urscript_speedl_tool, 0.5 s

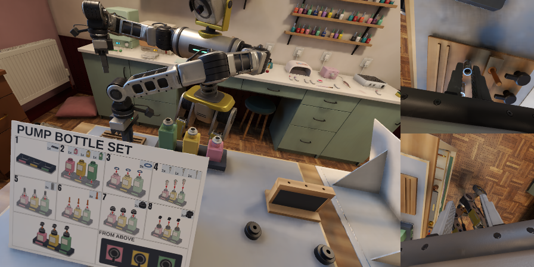R -381 309 799, 0 100 0, -37 0 93, 45. L -218 472 514, 0 100 0, -14 0 -99, 16. Base. Camera 533, 7 62 78, 99 -11 0

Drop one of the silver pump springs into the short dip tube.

speedl(in_tool([0.000, 0.000, 0.000, 0.00, 0.00, 0.00]), a=5) # right
rq_move(151) # right
speedl(in_tool([0.000, 0.000, -0.036, 0.00, 0.00, 0.00]), a=5) # left
rq_move(229) # left
set_base([0.000, 0.000, 0.000])
